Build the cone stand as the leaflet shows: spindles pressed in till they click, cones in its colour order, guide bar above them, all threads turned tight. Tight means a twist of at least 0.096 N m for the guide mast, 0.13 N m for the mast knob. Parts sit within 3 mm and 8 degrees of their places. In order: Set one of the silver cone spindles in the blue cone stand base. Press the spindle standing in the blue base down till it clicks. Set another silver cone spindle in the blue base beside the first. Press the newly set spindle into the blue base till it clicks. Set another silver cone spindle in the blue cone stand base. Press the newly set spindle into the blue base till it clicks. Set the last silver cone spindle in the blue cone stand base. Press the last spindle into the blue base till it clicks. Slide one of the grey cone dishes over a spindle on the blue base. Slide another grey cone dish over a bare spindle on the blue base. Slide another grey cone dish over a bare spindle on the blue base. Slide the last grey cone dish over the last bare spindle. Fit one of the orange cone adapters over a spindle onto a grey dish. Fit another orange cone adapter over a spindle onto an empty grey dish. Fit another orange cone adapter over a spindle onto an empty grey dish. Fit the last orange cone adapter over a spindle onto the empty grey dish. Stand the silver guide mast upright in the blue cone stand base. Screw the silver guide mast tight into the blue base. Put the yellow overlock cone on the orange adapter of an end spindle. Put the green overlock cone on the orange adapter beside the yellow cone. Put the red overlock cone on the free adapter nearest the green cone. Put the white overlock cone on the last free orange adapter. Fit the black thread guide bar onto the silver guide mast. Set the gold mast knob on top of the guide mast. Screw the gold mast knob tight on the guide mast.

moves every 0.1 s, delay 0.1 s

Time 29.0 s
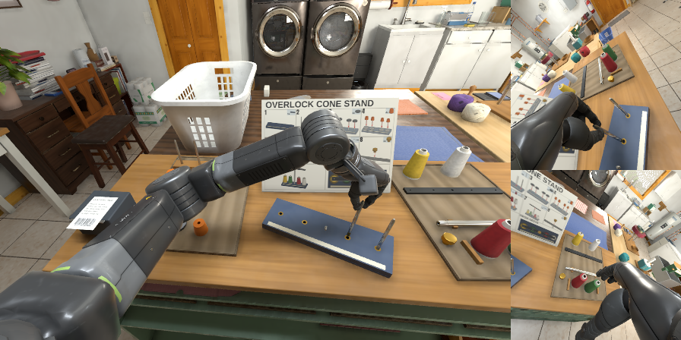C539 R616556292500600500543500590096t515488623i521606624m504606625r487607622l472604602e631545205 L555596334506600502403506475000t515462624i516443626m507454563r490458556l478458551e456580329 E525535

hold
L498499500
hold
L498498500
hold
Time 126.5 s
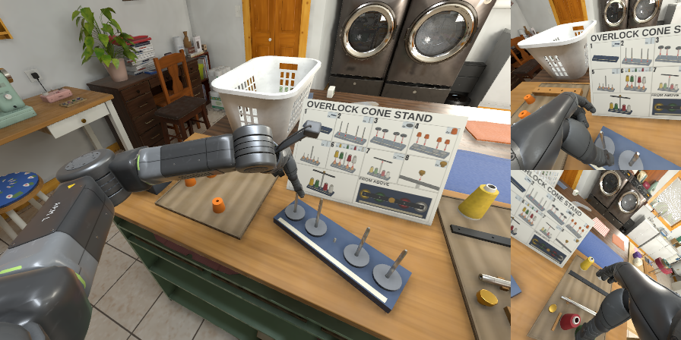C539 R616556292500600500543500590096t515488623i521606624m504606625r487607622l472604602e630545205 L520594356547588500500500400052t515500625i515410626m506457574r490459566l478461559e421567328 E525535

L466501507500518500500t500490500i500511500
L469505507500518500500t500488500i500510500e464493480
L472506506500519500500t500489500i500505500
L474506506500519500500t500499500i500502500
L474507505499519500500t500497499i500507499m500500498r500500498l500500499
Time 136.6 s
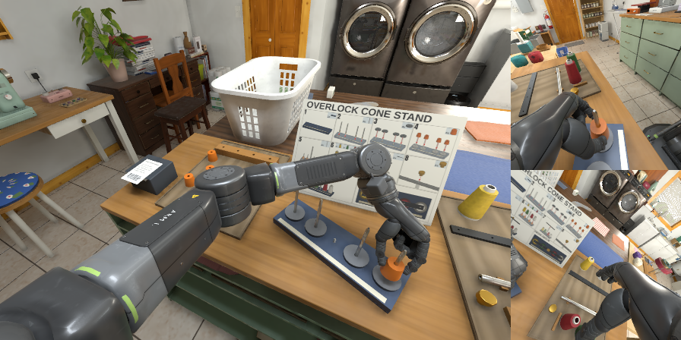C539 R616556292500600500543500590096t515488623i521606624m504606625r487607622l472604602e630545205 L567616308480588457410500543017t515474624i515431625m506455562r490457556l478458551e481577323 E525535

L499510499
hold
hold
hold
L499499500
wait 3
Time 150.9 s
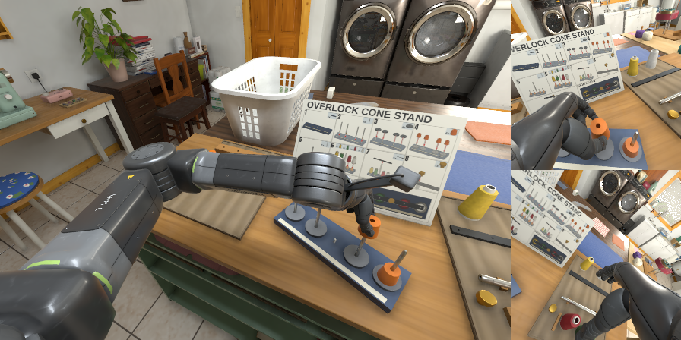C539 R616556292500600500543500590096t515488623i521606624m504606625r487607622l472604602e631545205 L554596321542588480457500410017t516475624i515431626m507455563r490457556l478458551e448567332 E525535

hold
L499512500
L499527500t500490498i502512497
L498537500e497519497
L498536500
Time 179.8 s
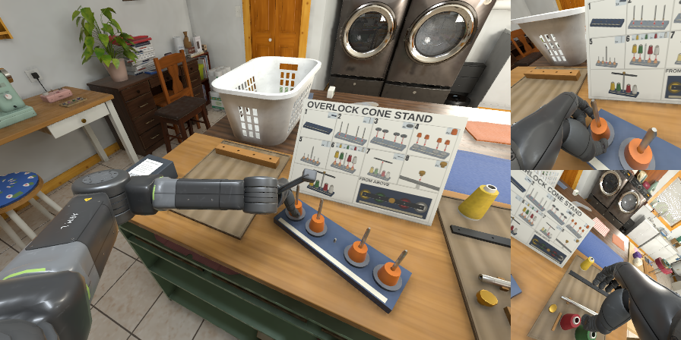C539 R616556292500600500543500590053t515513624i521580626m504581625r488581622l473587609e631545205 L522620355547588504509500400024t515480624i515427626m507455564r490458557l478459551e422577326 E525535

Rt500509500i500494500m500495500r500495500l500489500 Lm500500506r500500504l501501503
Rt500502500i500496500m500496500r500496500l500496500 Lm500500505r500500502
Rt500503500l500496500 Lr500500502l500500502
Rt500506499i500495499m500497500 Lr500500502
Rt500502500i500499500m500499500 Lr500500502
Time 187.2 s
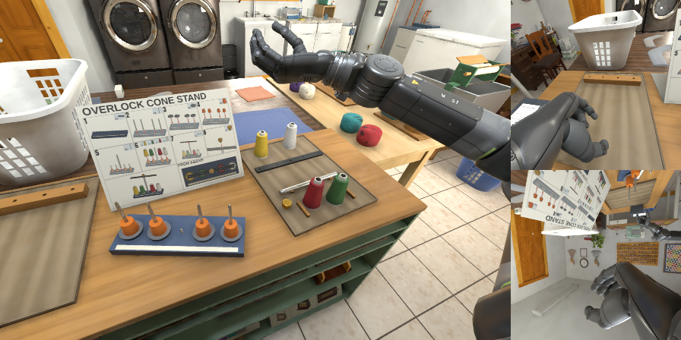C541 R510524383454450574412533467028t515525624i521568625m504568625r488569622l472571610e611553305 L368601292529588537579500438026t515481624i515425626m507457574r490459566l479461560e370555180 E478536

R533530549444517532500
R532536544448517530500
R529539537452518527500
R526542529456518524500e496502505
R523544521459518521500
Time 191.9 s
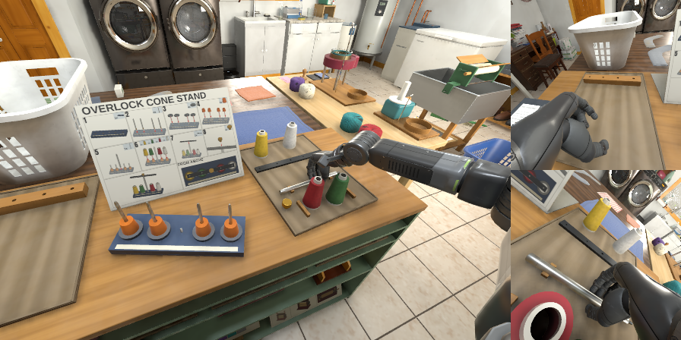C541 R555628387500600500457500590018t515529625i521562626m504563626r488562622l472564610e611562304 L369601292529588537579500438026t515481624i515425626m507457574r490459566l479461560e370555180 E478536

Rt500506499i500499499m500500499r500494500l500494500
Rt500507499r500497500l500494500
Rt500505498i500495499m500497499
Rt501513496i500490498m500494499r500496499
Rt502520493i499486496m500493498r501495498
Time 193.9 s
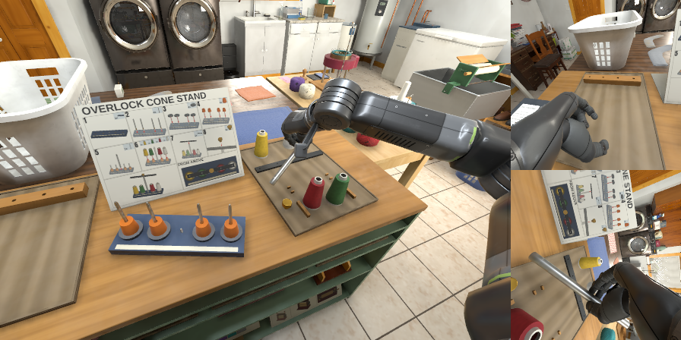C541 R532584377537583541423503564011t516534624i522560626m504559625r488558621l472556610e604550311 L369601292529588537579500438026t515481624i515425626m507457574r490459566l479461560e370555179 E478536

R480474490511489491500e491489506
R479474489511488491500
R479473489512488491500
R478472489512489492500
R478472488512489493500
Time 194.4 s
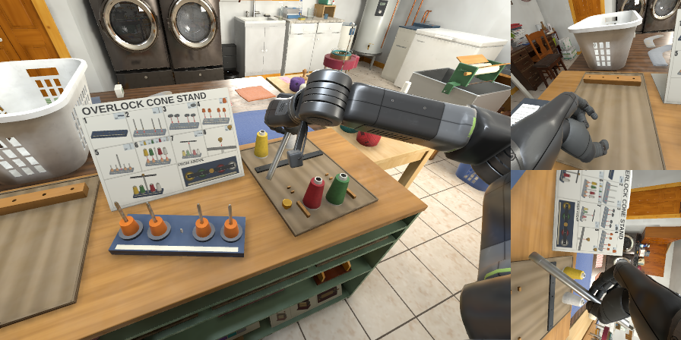C541 R521570373539565565412505547011t516534624i522560626m504559625r488558621l472556610e599545314 L369601292529588537579500438026t515481624i515425626m507457574r490459566l479461560e370555179 E478536

R476471487512489494500
R475470487512489494500t499521492m500494497r500499500
R476475488511491495500
R478482490509493496500
R485490493506495498500
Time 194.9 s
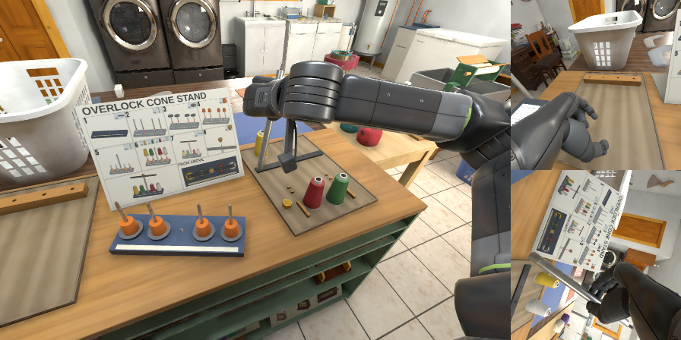C541 R508557368532547582406506533011t516534624i522560626m504559625r488558622l472556610e593540318 L369601292529588537579500438026t515481624i515425626m507457574r490459566l479461560e371555180 E478536

hold
R500499499
hold
hold
B499499503
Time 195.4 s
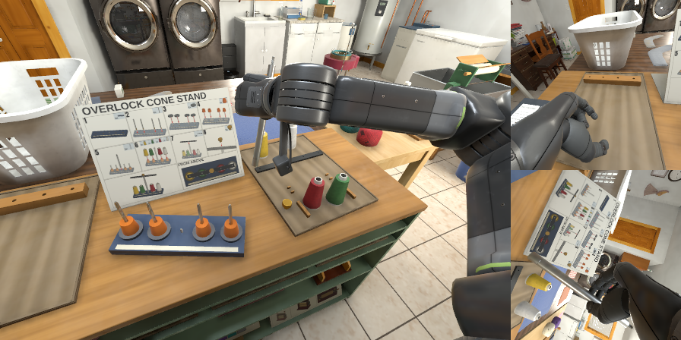C541 R506556367530545584405506531011t516534624i522560626m504559625r488558622l472556610e592540318 L369601292529588537579500438026t515481624i515425626m507457574r490459566l479461560e370555179 E478536

B496495513
B492488528
B487482543
B484476555
B481473563
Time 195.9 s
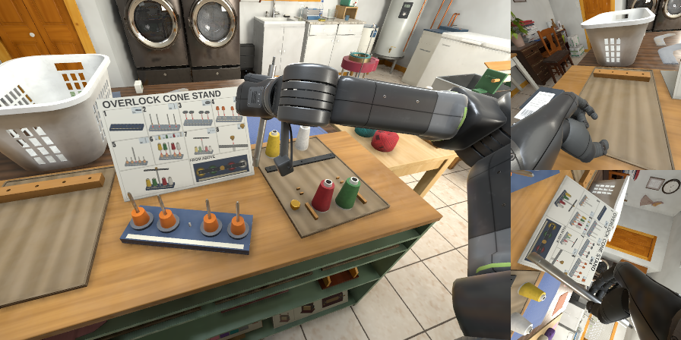C541 R507556367530545584405506531011t516534624i522560626m504559625r488558622l472556610e593540318 L369601292529588537579500438026t515481624i515425626m507457574r490459566l479461560e371555179 E478536

B480470571
B479469574
B479468574
B480470570
B482472565
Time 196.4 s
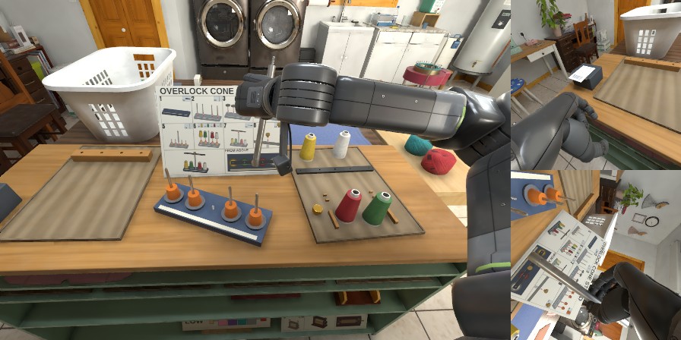C541 R506556367530545584405506531011t516534624i522560626m504559625r488558622l472556610e592540319 L369601292529588537579500438026t515481624i515425626m507457574r490459566l479461560e370555180 E478536

B484476556
B487481544
Rt499520492m500493496r500498499 B491488530
B496494515
hold
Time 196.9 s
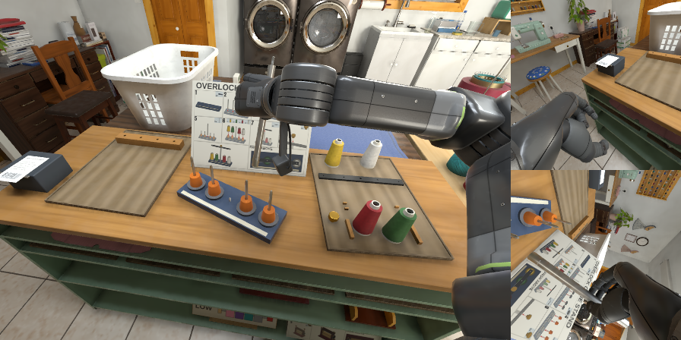C541 R506556367530545584405506531011t515534624i522559626m504559625r487558621l472556610e591540319 L368601292529588537579501438026t515481624i515425626m507457574r490459566l479461560e370555180 E478536

hold
hold
hold
hold
R493493495503498499500
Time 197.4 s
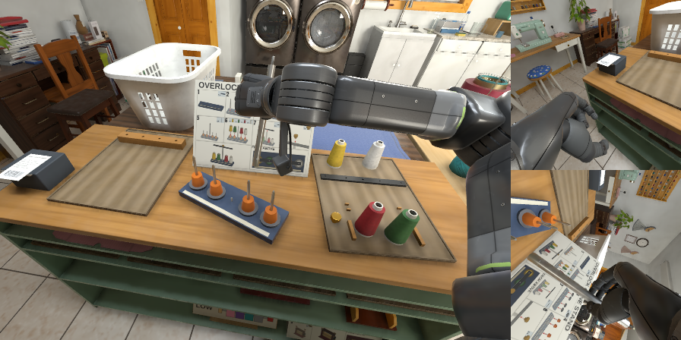C541 R506556367530545584405506531011t515534624i522559626m504559624r487558621l472556610e592540318 L369601292529588537579500438026t515481624i515425626m507457574r490459566l479461560e371555179 E478536

R483490491506495498500
R474501487509493497500
R470517486512491496500
R473530487513490496500
R479535490513489497500
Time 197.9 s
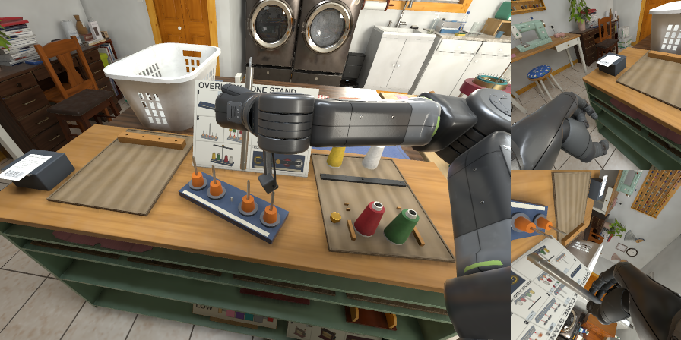C541 R493560362520528594402507519011t515534624i522559626m504559624r487558621l472556610e584543323 L369601292529588537579500438026t515481624i515425626m507457574r490459566l479461560e371555180 E478536

R486538492513489498500e498525504
R490540494514489498500e502527502
R493541495513489499500e504531499
R496540497511490499500e505531497
R499535498509493499500e505525497
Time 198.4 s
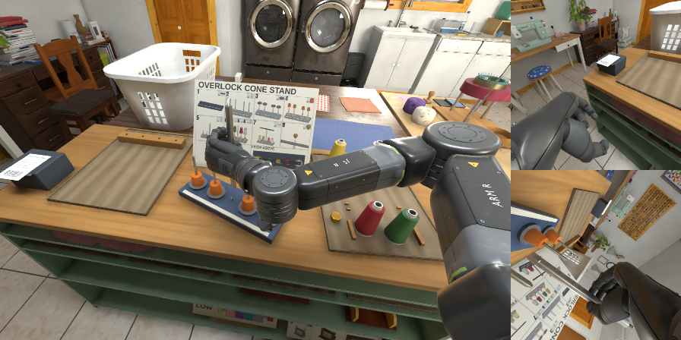C541 R486580359503506600400508502011t515534624i522559626m504559624r487558621l472556610e584558324 L369601292529588537579500438026t515481624i515425626m507457574r490459566l479461560e371555179 E478536

R500528499507495500500e503520497
R500515499504497500500
hold
hold
hold
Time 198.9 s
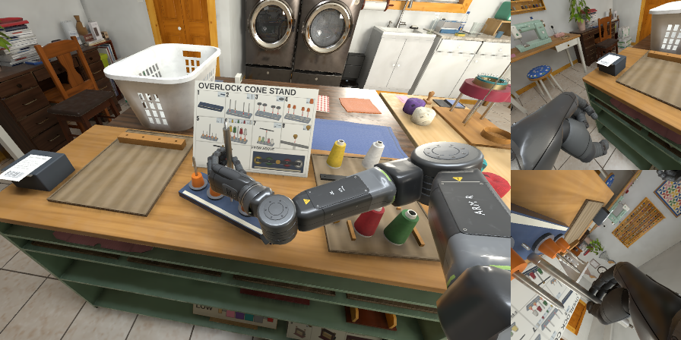C541 R486588359498500600400508498011t515534624i522559626m504559624r487558621l472556610e585563323 L369601292529588537579500438026t515481624i515425626m507457574r490459566l479461560e371555180 E478536

hold
hold
R502498500
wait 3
R500502500500500502500
R499504500499500504500
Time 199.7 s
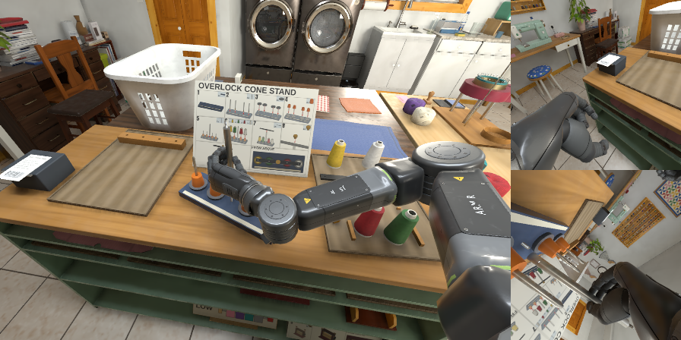C541 R486588359498500600400508498011t515534624i522559626m504559624r487558621l472556610e585564323 L369601292529588537579500438026t515481624i515425626m507457574r490459566l479461560e371555180 E478536

hold
R500500499
hold
hold
hold
R501501500
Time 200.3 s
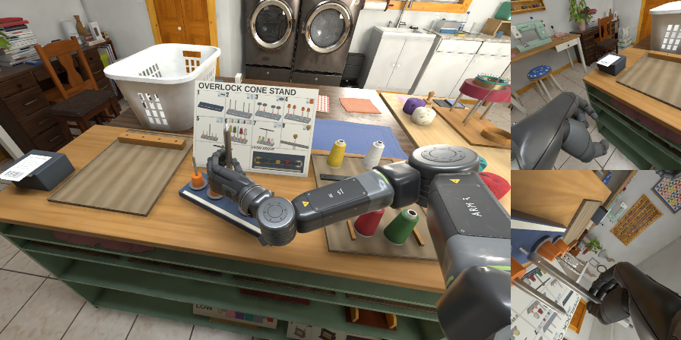C541 R485589359498501600400505498011t515534624i522559626m504559624r487558621l472556610e585565323 L369601292529588537579500438026t515481624i515425626m507457574r490459566l479461560e371555180 E478536

R501503500
R501504500
R501504500
R501504500
R501504499
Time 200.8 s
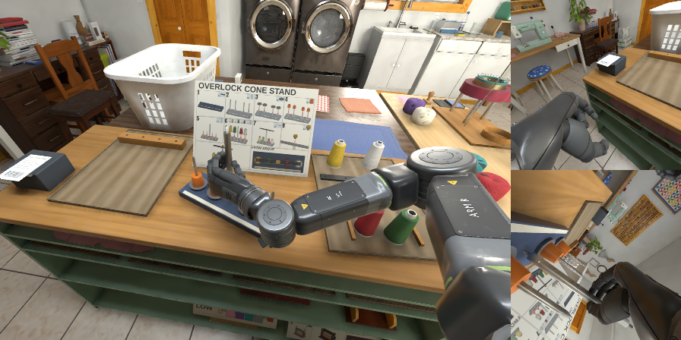C541 R485591359498501600400505498011t515534624i522559626m504559624r487558621l472556610e584566323 L369601292529588537579500438026t515481624i515425626m507457574r490459566l479461560e371555180 E478536

R501504499
R501504500
hold
R501501499
R501499500
hold
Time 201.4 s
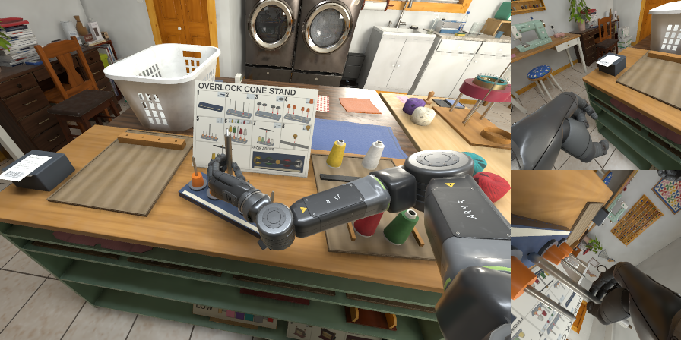C541 R485593359498500600400505498011t515533624i522559626m504558624r487558621l472556610e584567323 L369601292529588537579500438026t515481624i515425626m507457574r490459566l479461560e370555180 E478536

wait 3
Rt499521493i498486495r501499500
R500499499t499512497i499492498m501496499
Rt500501500i500499500m500499500r499500500
Rt500499500i501501500m500501500r499501500l500501500
R501499500i501502500m500502500r500502500l500502500
Rt500499499i500502499m500503499r500503500l500503500
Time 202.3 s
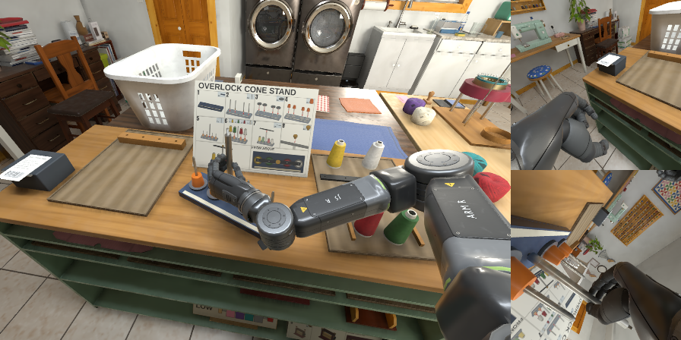C541 R485593358498501600400505498014t515531625i522560626m504560624r487559621l472557610e584567323 L369601292529588537579500438026t515481624i515425626m507457574r490459566l479461560e371555180 E478536

Rt500498500i500503500m500503500r500503500l500503500
Rt500493500i500509500m500508501r500509500l500509500
Rt500488500i500513500m500513501r500514500l499517500
Rl499515500
Rr500507500l501510499
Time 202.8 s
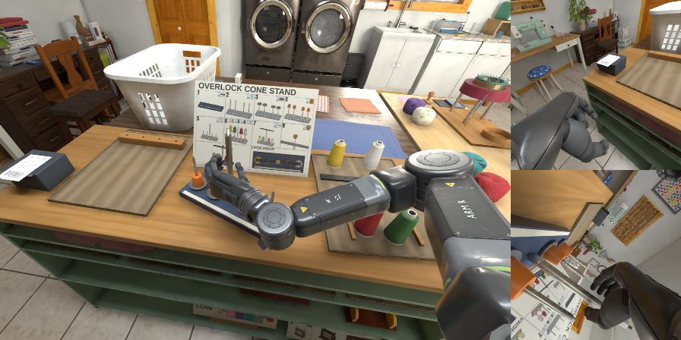C541 R485593359498501600400505498038t515520625i522573626m504573625r487573621l471574610e584567323 L369601292529588537579500438026t515481624i515425626m507457574r490459566l479461560e371555180 E478536

Rm500502500
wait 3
Rt500501500
R501499500
R501498497
R502497490
R502494485497500501500
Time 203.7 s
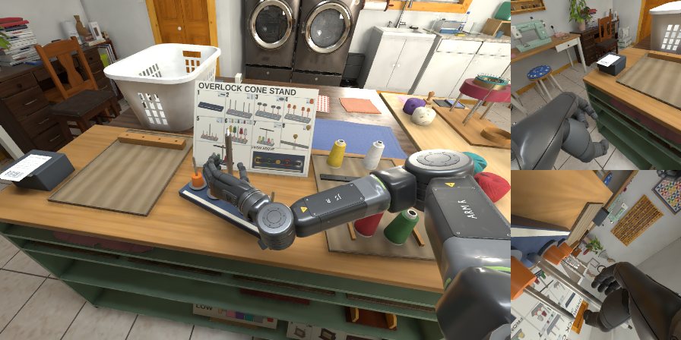C541 R485592358498501600400505498041t515519624i522575626m504575625r487575621l473577609e584567323 L369601292529588537579500438026t515481624i515425626m507457574r490459566l479461560e371555180 E478536

R502490484492500502500
R502485485488501502500
R502483488485501502500
R501483490484500502500
R501485492485500502500
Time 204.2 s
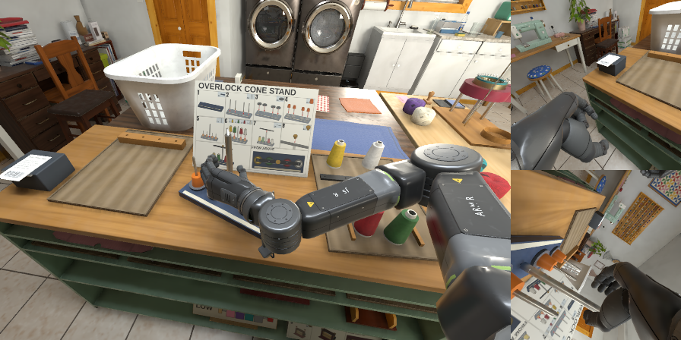C541 R486587350498519598400502498041t515519624i522575626m504575625r487575621l473577609e585561323 L369601292529588537579500438026t515481624i515425626m507457574r490459566l479461560e371555180 E478536

R501489494489500501500
hold
hold
hold
hold
R501499500
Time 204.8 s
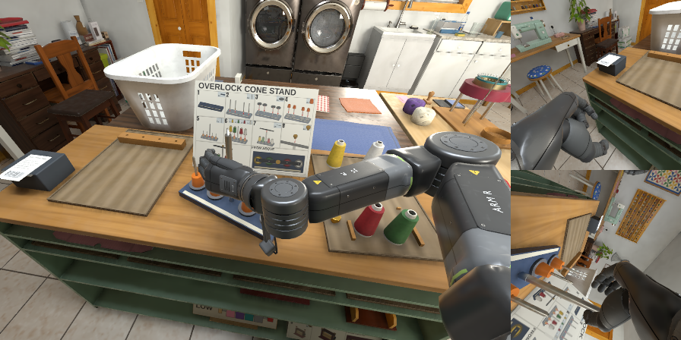C541 R486584348498531595400500498041t515519624i522575626m504575625r487575621l473577609e586558323 L369601292529588537579500438026t515481624i515425626m507457574r490459566l479461560e371555180 E478536

hold
Rt500497501i499504501m500497499
Rt500488501i497514501m500484489r500491497l501495500
Rt500478500i495523500m501473472r501470479l504478493
Rt500475498i495523498m502476462r502466459l507462472
Rt501481498i497516497m502487468r504479455l505470458
Rm501496479r502495472l503489463
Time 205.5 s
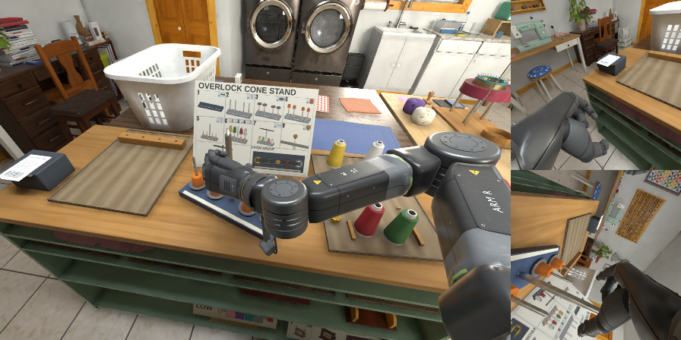C541 R486584348498531595400500498068t515491624i516603625m506545585r490540580l479539580e586558323 L369601292529588537579500438026t515481624i515425626m507457574r490459566l479461560e371555180 E478536

Rt500497499r500500487l500499482
Rm500500495l501500494
Rr500500496l501500497
Rr500500498
hold
hold
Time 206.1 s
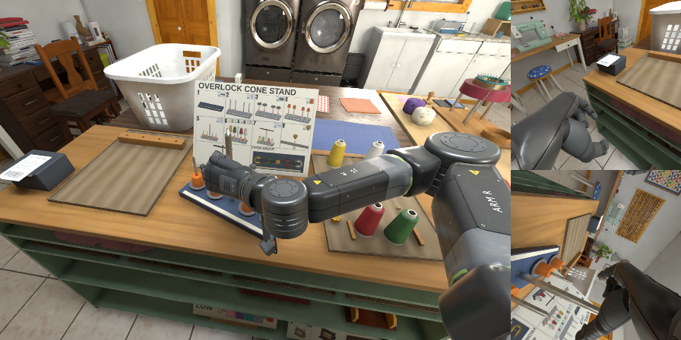C541 R486584348498531595400500498071t515488623i516604624m506544574r490540566l479539560e586558323 L369601292529588537579500438026t515481624i515425626m507457574r490459566l479461560e371555180 E478536

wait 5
R501494500495500500500t500511501i499495501
R501488501490500500500t500516501i499489501e503481499
R502483502486500500500t500515501i500488501
R502483502483500500500t500513500i500492499
R501484502481500500500t500514500i500491499
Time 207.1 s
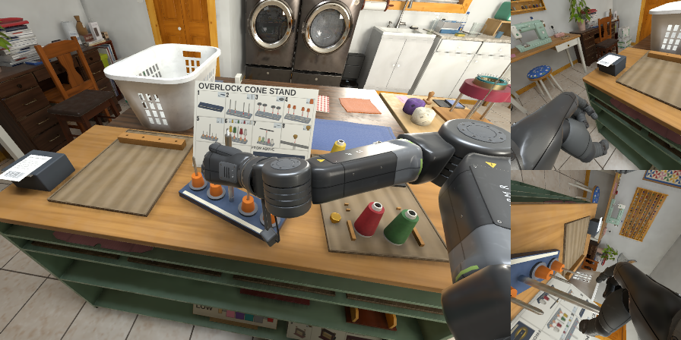C541 R486579349498548588400500498046t515506624i515590626m506544574r490540566l479539560e588550322 L369601292529588537579500438026t515481624i515425626m507457574r490459566l479461560e371555180 E478536

R501484504481500499500t500513500i500489500
R501485504482500499500t500512500i500488500
R501485504482500500500t500509500i500488500
R501486505481500500500t500507500i500488500
R501487506481500500500t500502499i500495499r500500499l500500499
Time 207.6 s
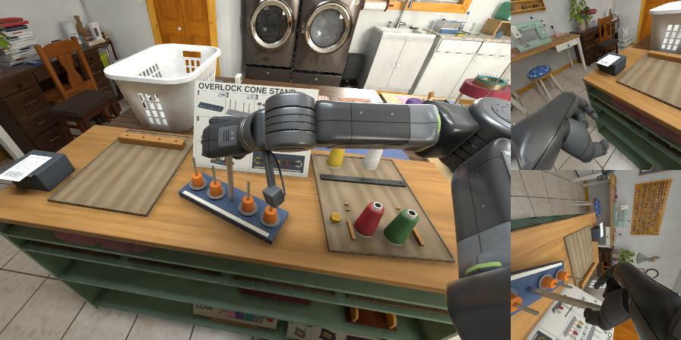C541 R486573350499574567400500498020t515524624i515572625m506544574r490540566l479539560e588542321 L369601292529588537579500438026t515481624i515425626m507457574r490459566l479461560e370555180 E478536

R501488506482500500500t500499500i500499500r500501500
R501488507482500500500t500499500i500498500
R501488508482500500500t501508498i501490498m500500498r500500499l500501499
R501489508481500500500t500501500i500499500m500500501r499500500l500500501e490494504
R501490510481500500500t500504500i500497500m500500501l500500501e489495505
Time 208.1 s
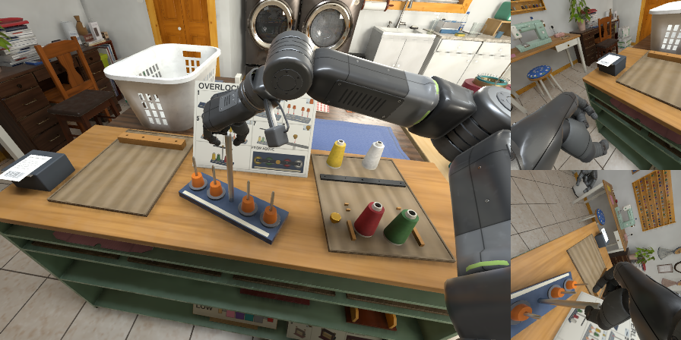C541 R486568353499592540400500498012t516528623i516565624m506544573r490540565l479539559e584539322 L369602292529588537579500438026t515481624i515425626m507457574r490459566l479461560e371555180 E478536

R501491512482500500500t500509498i501491498m500500498r500500498l500500498
R501494514482500499500t500501500i500499500m499500500r501500500l501500500
R500495514482500499500t500495501i499505501m500500501r500500501l500500501
R500500513484500500500
R501505512486500500500
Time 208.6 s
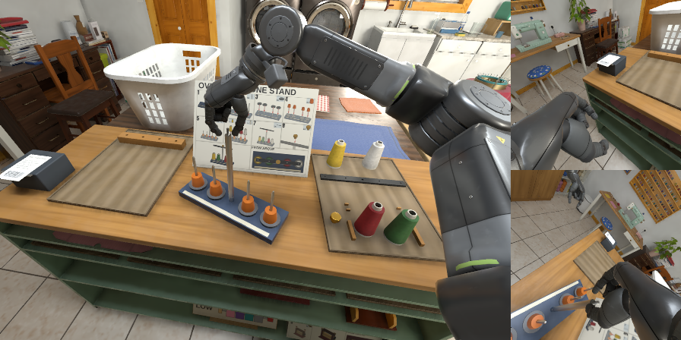C541 R485565358500600508400500497014t515526624i515567625m506544574r490540566l478539560e576539325 L369601292529588537579500438026t515481624i515425626m507457574r490459566l479461560e371555179 E478536

R502511508491500500500
R502514503
R502510500
R502503499500500500500
hold
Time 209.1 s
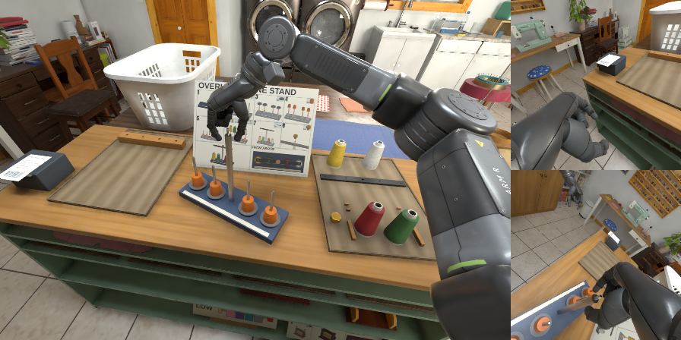C541 R486570360500600500400500497016t515525624i515568625m506544574r490540566l478539560e574543326 L369601292529588537579500438026t515481624i515425626m507457574r490459566l479461560e371555179 E478536

hold
R501499499t500503500i500498500
Rt500505500i500495500
hold
Rt500504500i500495500
Rt500504500i501495500
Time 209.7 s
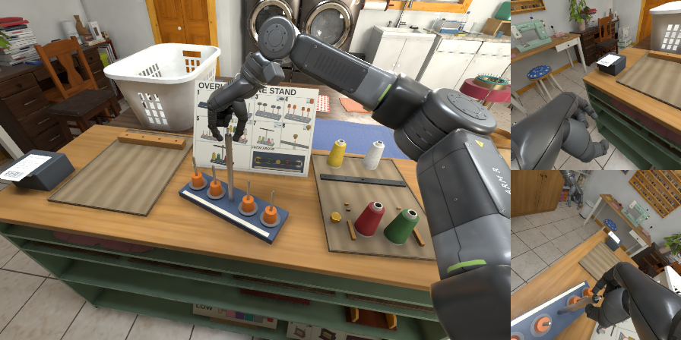C541 R485570360500600500400500497009t515530624i515563625m506544574r490540566l478539560e574543326 L369601292529588537579500438026t515481624i515425626m507457574r490459566l479461560e371555179 E478536

Ri501495500
Rt500504500i501495500
Rt500502499i500497499
Rt500506498i500494498m500500497r500500497l501500498
hold
Rt500507498i501493498m500500497r500500497l501500497
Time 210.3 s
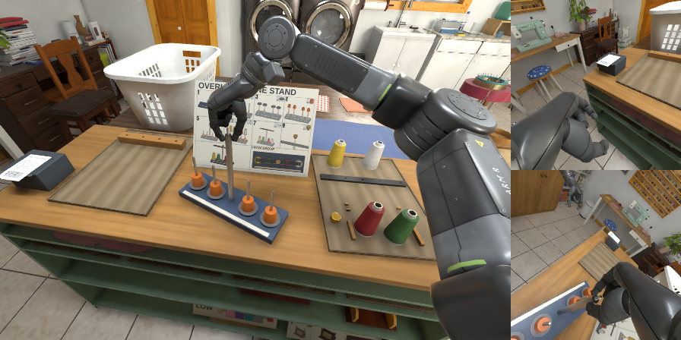C541 R485570360500600500400500497004t515532624i516559626m506544573r490540565l479539559e574543326 L369601292529588537579500438026t515481624i515425626m507457574r490459566l479461560e371555179 E478536

Rm500500497r500500497l501500497
Rm500500497r500500497
Rm500500497r500500497l500500498
Ri501493498m500500497r500501497l500501498
Rt500507499m500500497l500501498
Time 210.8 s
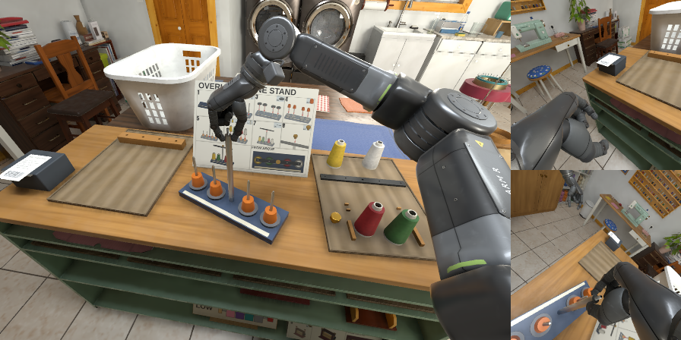C541 R485570360500600500400500497004t515532624i516559626m507544568r490540560l479539555e574543326 L369601292529588537579500438026t515481624i515425626m507457574r490459566l479461560e371555179 E478536

Rm500500497r500501498
hold
Rr500501499l500501499
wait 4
Rt501503499i501497499m500500501r500500501l500500501
Rt500496500i500504500m500500502r500500502l500500502
Rt498495500i501505500m500500503r500499503
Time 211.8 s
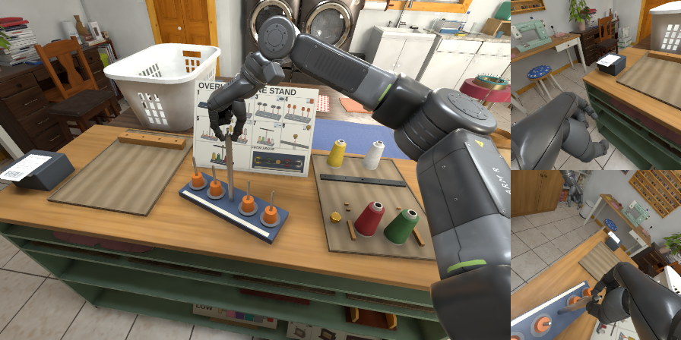C541 R486570360500600500400500497005t515532625i516559626m507544566r490542558l478541553e574543326 L369601292529588537579500438026t515481624i515425626m507457574r490459566l479461560e371555180 E478536

Rt494497500i505503500m500500503l501499502
Rt490502500i509499500r500500502
Rt489505500i511495500m500500502r500500502l500500502
Rt493507500i507494500m500500502
Rt499507500i501493499l500500501
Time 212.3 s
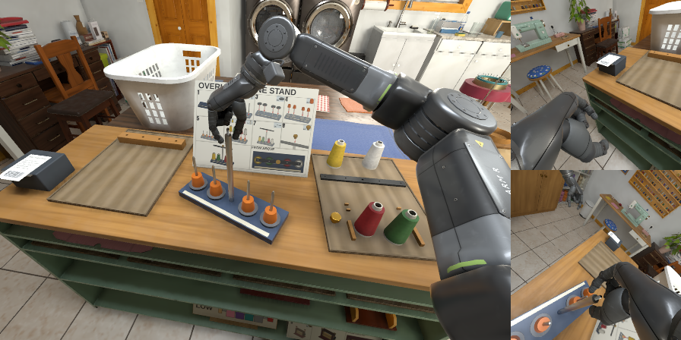C541 R485570360500600500400500497005t504532625i527560626m507544570r490541562l478541556e574543326 L369601292529588537579500438026t515481624i515425626m507457574r490459566l479461560e371555179 E478536

Rt505509499i496491498r500500501
Rt507509499i495491498m500500501
Rt508505500i497495499l500500501
Ri497496499r500500501
Rt508505499i497496498
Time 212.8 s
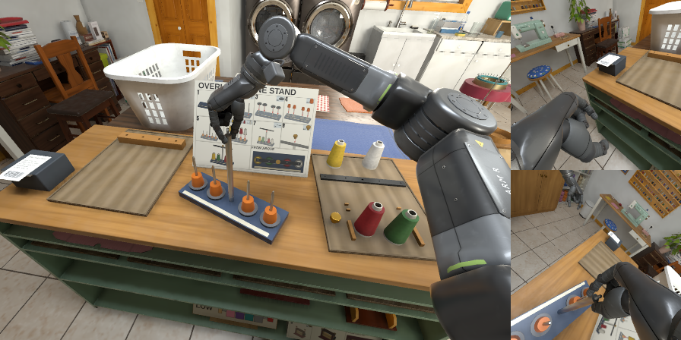C541 R486570360500600500400500497000t505537625i525554626m507544571r490541563l478540557e574543326 L369601292529588537579500438026t515481624i515425626m507457574r490459566l479461560e371555179 E478536

Rt508505499i496496498
Rt509506498i496496498m500500501
Rt509506498i495495498
Rt510507497
Ri497493497
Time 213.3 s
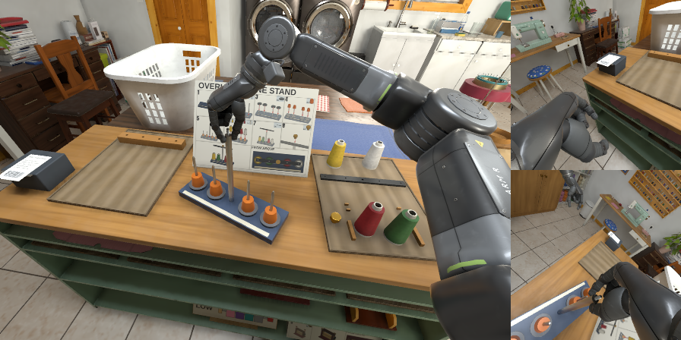C541 R485570360500600500400500497003t510533625i519557626m507544572r490541564l478540558e574543326 L369601292529588537579500438026t515481624i515425626m507457574r490459566l479461560e371555179 E478536

Rt508509497
Rt504500500i499502500
Rt502497500i499505500
Rt501496500i499505500
Rt497497500i503503500
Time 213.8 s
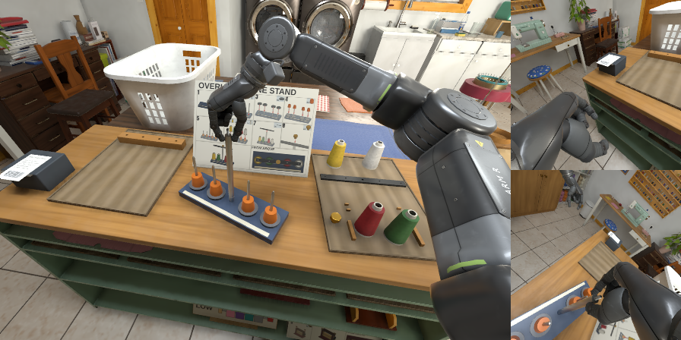C541 R485570360500600500400500497008t516530625i515561626m507544572r490541564l478540558e574543326 L369601292529588537579500438026t515481624i515425626m507457574r490459566l479461560e371555179 E478536

Rt491500500i508500500
Rt487504500i511496500
Rt489507500i510494500
Rt496507500i504493500
Rt503508499i498492498
